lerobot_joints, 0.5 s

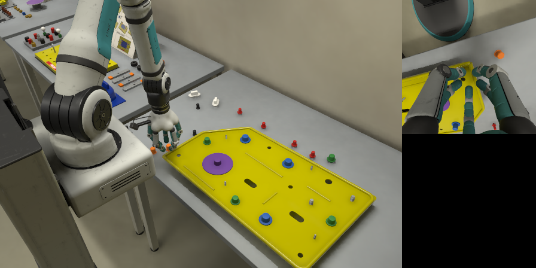R joints -33 39 132 -3 9 12, 358 190 54, 0 -1 -100, 92 40 0, 31, tips 0 -23 147, 22 -7 147, 14 19 147, -14 19 147, -22 -7 146. Torso joints 875. Base. Camera -93 -666 885, 44 63 -64, 79 -61 -6
{"j1.pos": -32.7, "j2.pos": 38.6, "j3.pos": 132.3, "j4.pos": -2.9, "j5.pos": 9.3, "j6.pos": 12.1, "grip.pos": 19, "thumb_x.pos": 0.0, "thumb_y.pos": -23.2, "thumb_z.pos": 146.7, "index_x.pos": 22.4, "index_y.pos": -7.3, "index_z.pos": 146.5, "middle_x.pos": 13.9, "middle_y.pos": 18.8, "middle_z.pos": 146.7, "ring_x.pos": -13.8, "ring_y.pos": 18.8, "ring_z.pos": 146.7, "little_x.pos": -22.0, "little_y.pos": -7.3, "little_z.pos": 146.0, "t1.pos": 875.0, "forward.pos": 0.0, "left.pos": 0.0, "turn_left.pos": 0.0}

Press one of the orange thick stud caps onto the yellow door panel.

{"j1.pos": -44.1, "j2.pos": 43.4, "j3.pos": 123.9, "j4.pos": -0.5, "j5.pos": 12.6, "j6.pos": 15.5, "grip.pos": 19, "thumb_x.pos": 0.0, "thumb_y.pos": -23.2, "thumb_z.pos": 146.8, "index_x.pos": 21.7, "index_y.pos": -6.7, "index_z.pos": 146.0, "middle_x.pos": 13.3, "middle_y.pos": 18.2, "middle_z.pos": 146.0, "ring_x.pos": -13.2, "ring_y.pos": 18.3, "ring_z.pos": 146.0, "little_x.pos": -21.7, "little_y.pos": -7.4, "little_z.pos": 145.9, "t1.pos": 875.0, "forward.pos": 0.0, "left.pos": 0.0, "turn_left.pos": 0.0}
